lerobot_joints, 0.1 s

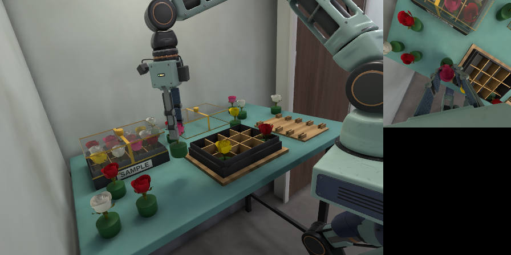R joints 16 40 75 99 -39 73 33, 411 282 168, 0 2 -100, 58 -82 -2, 37. Torso joints 295. Base. Camera -42 590 371, 73 -58 -35, -66 -75 -12
{"j1.pos": 16.3, "j2.pos": 39.5, "j3.pos": 75.4, "j4.pos": 99.4, "j5.pos": -39.3, "j6.pos": 72.5, "j7.pos": 33.2, "grip.pos": 27, "t1.pos": 294.7, "forward.pos": 0.0, "left.pos": 0.0, "turn_left.pos": 0.0}

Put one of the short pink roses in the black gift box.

{"j1.pos": 27.0, "j2.pos": 34.8, "j3.pos": 82.3, "j4.pos": 103.9, "j5.pos": -35.1, "j6.pos": 73.6, "j7.pos": 29.4, "grip.pos": 26, "t1.pos": 295.0, "forward.pos": 0.0, "left.pos": 0.0, "turn_left.pos": 0.0}
